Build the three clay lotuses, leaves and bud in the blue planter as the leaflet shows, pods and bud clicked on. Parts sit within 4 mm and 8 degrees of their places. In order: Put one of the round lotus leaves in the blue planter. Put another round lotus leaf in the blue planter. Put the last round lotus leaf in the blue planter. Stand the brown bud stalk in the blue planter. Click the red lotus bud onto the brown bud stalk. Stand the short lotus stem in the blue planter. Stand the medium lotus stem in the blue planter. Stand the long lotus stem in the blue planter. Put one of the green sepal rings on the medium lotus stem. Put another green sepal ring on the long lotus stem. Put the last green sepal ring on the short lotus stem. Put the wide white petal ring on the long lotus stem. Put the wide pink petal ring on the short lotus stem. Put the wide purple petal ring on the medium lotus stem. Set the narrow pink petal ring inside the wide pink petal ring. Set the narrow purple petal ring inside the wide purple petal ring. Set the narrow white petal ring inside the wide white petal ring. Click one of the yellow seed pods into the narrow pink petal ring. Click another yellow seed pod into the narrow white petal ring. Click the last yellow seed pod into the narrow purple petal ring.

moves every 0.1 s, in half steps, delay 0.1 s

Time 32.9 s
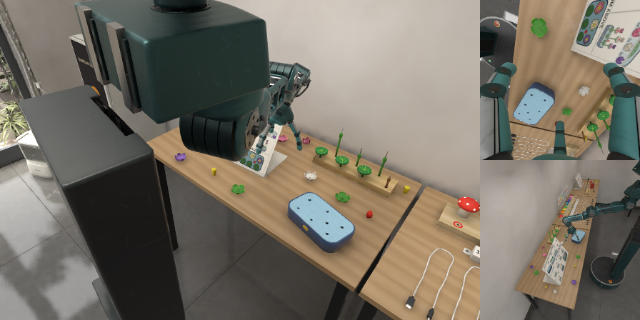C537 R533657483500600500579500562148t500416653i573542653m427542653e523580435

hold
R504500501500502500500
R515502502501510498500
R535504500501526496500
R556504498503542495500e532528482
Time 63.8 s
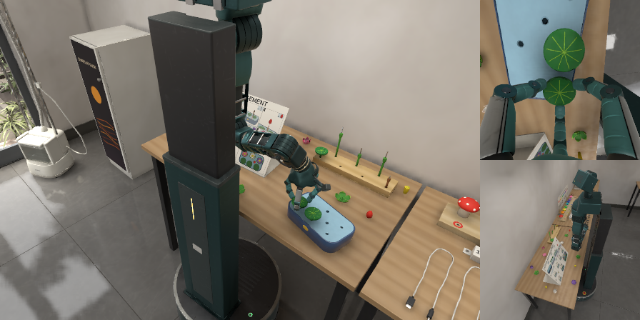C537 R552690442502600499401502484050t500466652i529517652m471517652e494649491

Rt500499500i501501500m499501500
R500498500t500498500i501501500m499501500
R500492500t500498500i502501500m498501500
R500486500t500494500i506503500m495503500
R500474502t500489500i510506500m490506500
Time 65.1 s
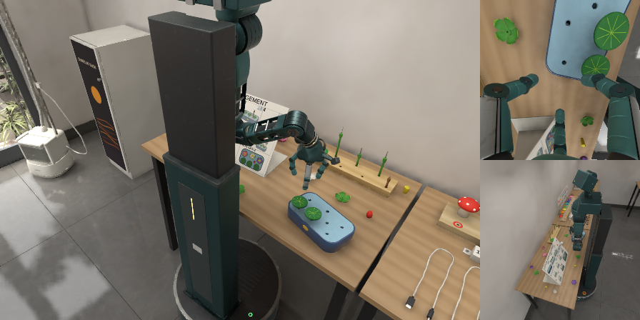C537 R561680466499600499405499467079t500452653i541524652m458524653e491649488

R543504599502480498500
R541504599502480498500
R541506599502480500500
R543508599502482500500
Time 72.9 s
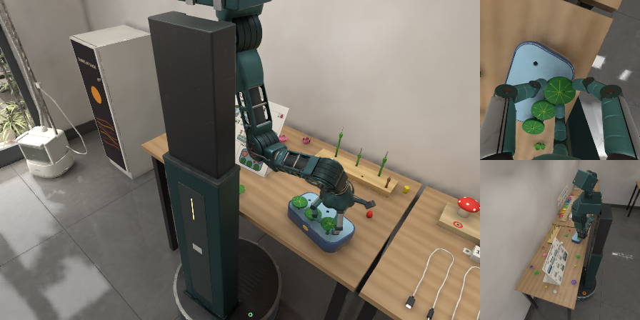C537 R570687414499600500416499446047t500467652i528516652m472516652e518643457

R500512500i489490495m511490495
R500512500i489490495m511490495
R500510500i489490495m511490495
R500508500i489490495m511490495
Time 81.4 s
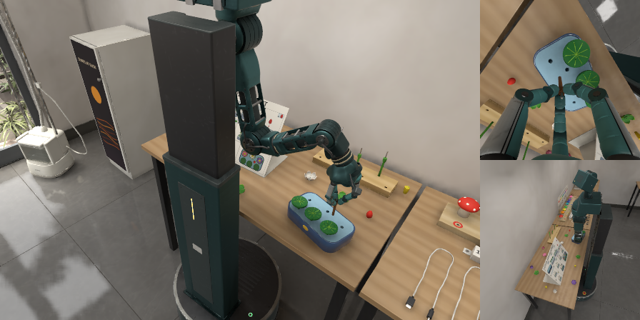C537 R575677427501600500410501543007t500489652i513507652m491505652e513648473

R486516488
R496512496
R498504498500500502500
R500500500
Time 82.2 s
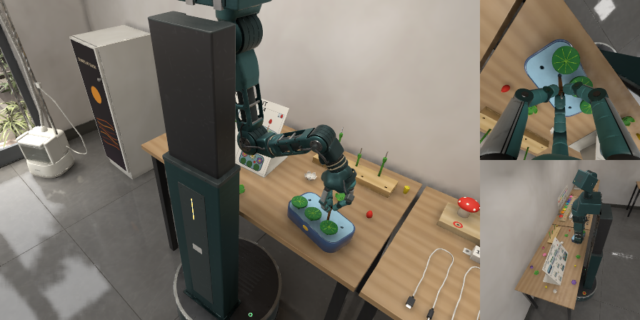C537 R573679425500600500411501545007t500489652i513507652m491505652e511648473

R502510502
R502510502498500502500
R502510500
R500510500
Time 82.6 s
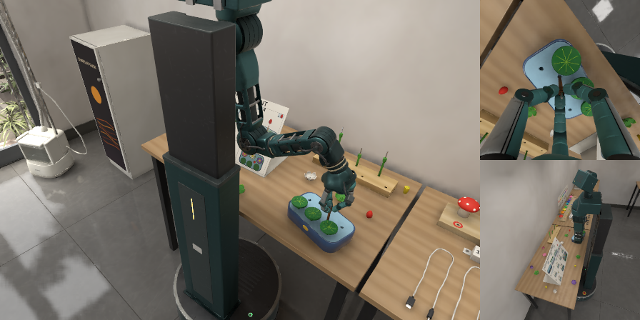C537 R573682425499600498411500545007t500489652i513507652m491505652e511648474

R500510500
R500512500
R500510500498500500500
R500510502498500502500i491494495m509494495
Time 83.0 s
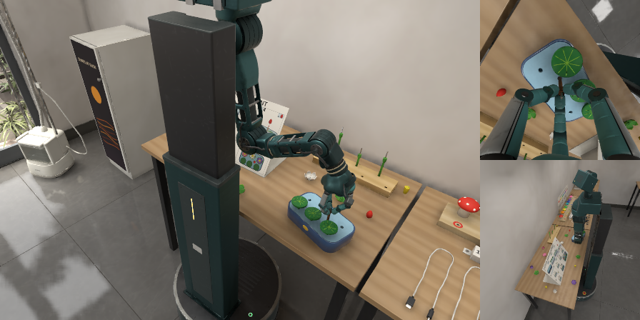C537 R573684425499600498411500545007t500489652i513507652m491505652e510648475

R502510504496500502500
R504510502496500502500
R502510502496500504500
R502510502
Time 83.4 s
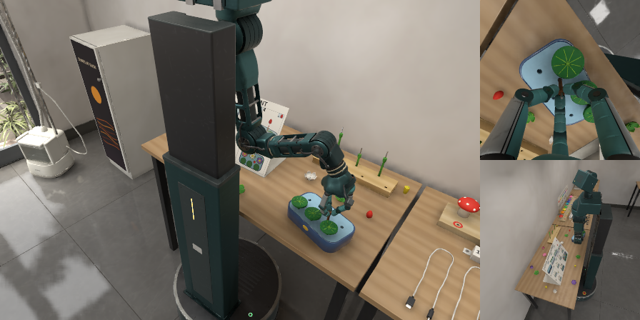C537 R574686426496600495411499545007t500489652i513507652m491505652e510648475

R500512502
R500512500
R500510500
R500508500
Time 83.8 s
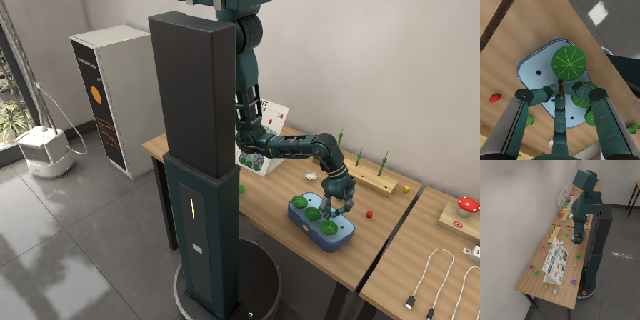C537 R574689426496600495411499545007t500489652i513507652m491505652e510648476

hold
hold
Rt500506497i493495496m507496496
R500500500t500502499i498498499m502498499
Rt500499500i501500500m499500500
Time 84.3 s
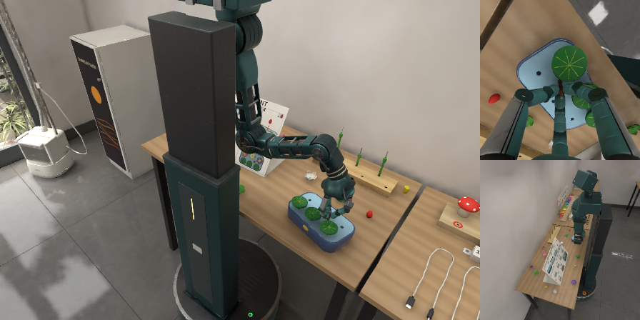C537 R574689426496600495411499545007t500489652i513508652m491505652e510648476

Rt500498500m499501500
R500494500t500498500i501501500m498501500
R500484500t500498500i502501500m498501500
R500468500t500494500i505503500m494504500
R500456500t500488500i510506500m489506500
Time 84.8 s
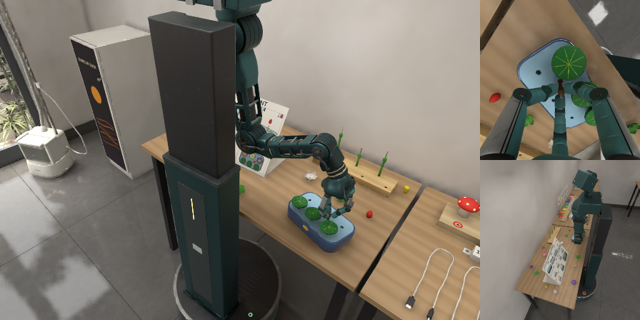C537 R574687426496600495411499545013t500486652i515509652m489506652e511648475

R508454502502498500500t500484500i514508500m485509500
R518462507504494498500t500484500i514508500m485508500
R539478515504486498500i508505500
R557494522506480498500i503502500
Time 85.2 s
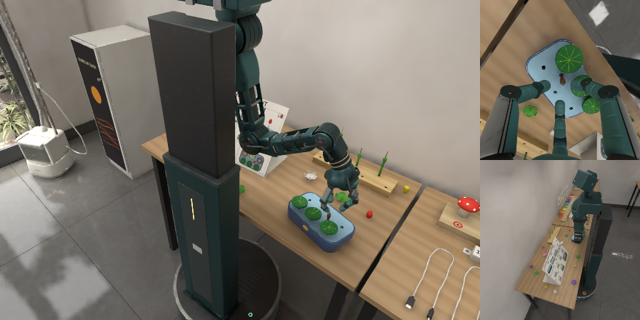C537 R576678427497600496409499542047t500469652i529517652m474515652e515647472

R575512529506474498500
R589526535504470496500
R593536537504470498500
R591542539502470498500
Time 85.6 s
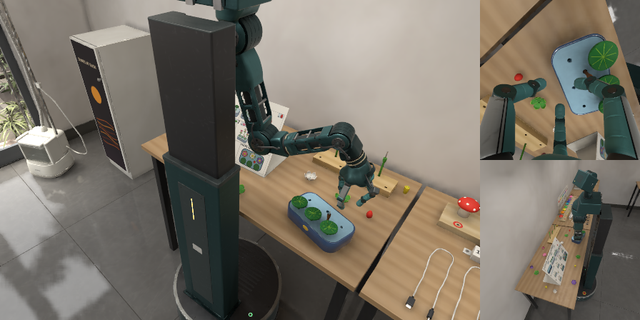C537 R593681434499600499403499523053t500466652i531518652m470517652e525644470

R589546537500470498500
R583548535500472498500
R567544528500478498500
R549538520500484496500
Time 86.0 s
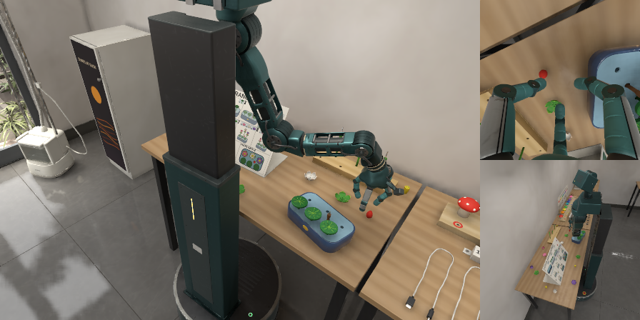C537 R612691441498600500400498502053t500466652i531518652m470517652e536640468

R528530511500490496500
R514522508
hold
R500502500
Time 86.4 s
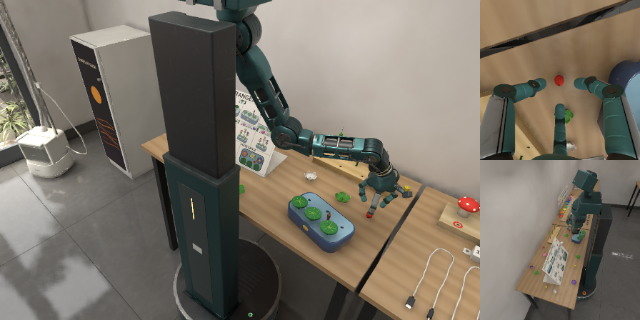C537 R617697444500600500400500496053t500466652i531518652m470517652e539638468

R498500498500500500500
hold
R500502500t500502500i498499500m502499500
R500506500t500504500i497498500m504498500
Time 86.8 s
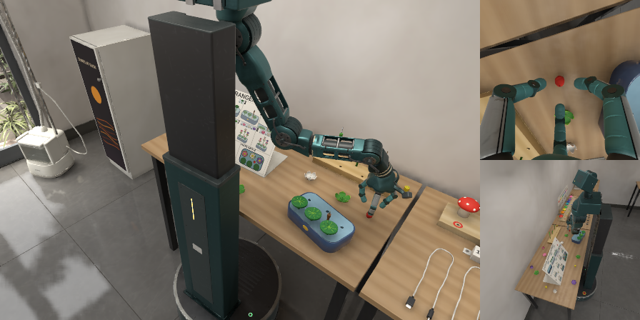C537 R617697444500600500400500496053t500466652i531518652m470517652e539638468

R500510500
R500520500t500504500i497498500m504498500
R500530498500498500500t500504500i497498500m504498500
R500536498i497498500m504498500
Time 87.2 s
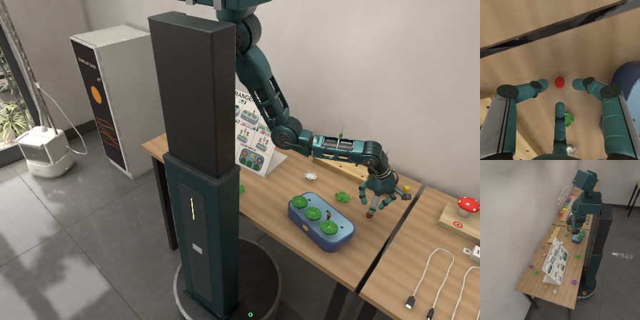C537 R617701444500600500400500496044t500470652i527516652m474515652e539638468

R500534498t500504500i497498500m504498500
R500526500t500504500i497498500m504498500
R500516500i497498500m504498500
R500508502t500504500i497498500m504498500
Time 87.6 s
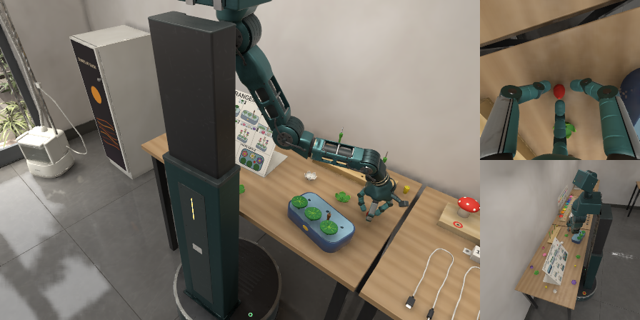C537 R617707443499600500400499495034t500475652i524514652m479512652e540637467

Ri497498500m504498500
Rt500504500i497498500m504498500
Rt500504500i497498500m504498500
Ri497498500m504498500
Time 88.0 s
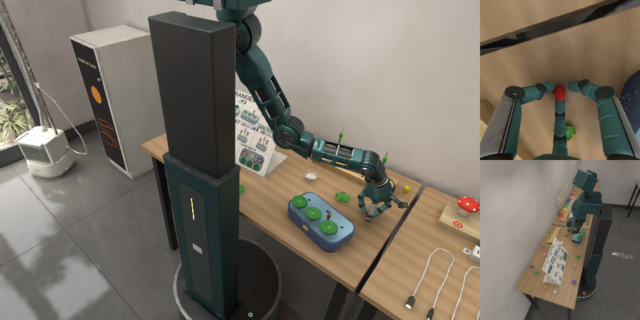C537 R617708444500600500400500495025t500479652i520512652m483510652e540637467

Rt500504500i497498500m504498500
Rt500499500i497498500m500500501
R500498500i497498501m499500500
R500492500i497498500
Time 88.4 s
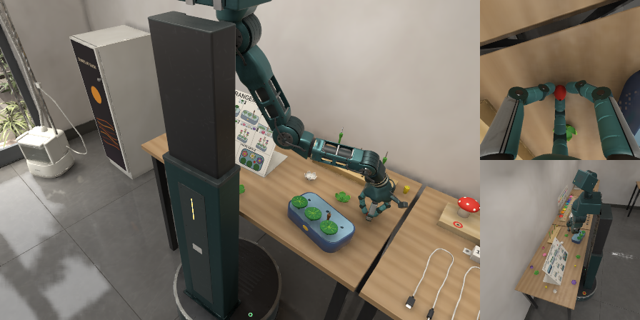C537 R617708444500600500400500495021t500481652i517510652m485509653e540637467

R498484498i496498500
R492468496i495497500
R484454493i499499499m502499499
R463442485502502500500t500506497i492495495m510494495
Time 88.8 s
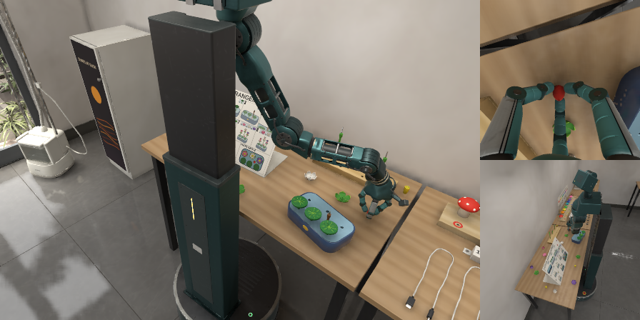C537 R616703443500600500400500495020t500480652i514508653m484509653e537639468

R441438476502504500500t500513494i485492490m517490490
R425438467500504500500t500519491i479488485m523487485
R415442463500506502500t500520490i477487484m525486483
R409446461500506502500
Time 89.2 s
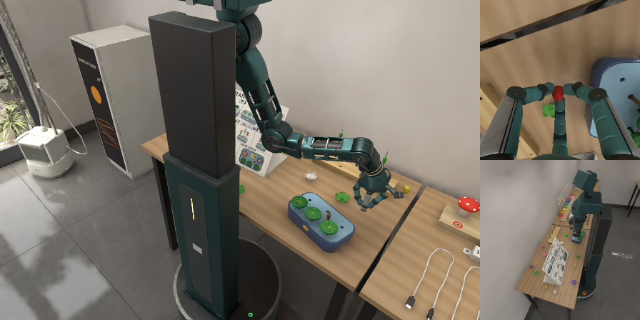C537 R603689437501600500400501498015t500482651i512507651m486508651e527643468

R407448461500506502500
R411454463500504502500
R417462465500504502500
R429474470500504502500
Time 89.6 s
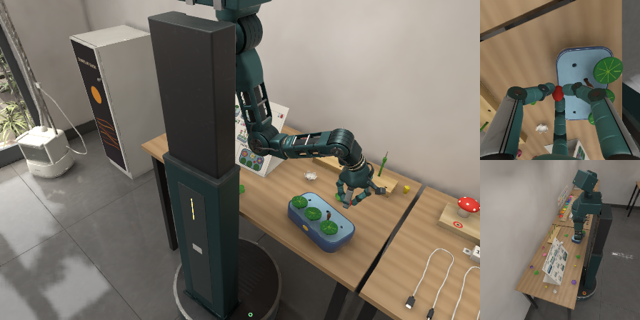C537 R584679429501600500400501502015t500482651i511506650m486508651e517646468

R445484478500504502500
R465498485i479487486
R482508491
hold
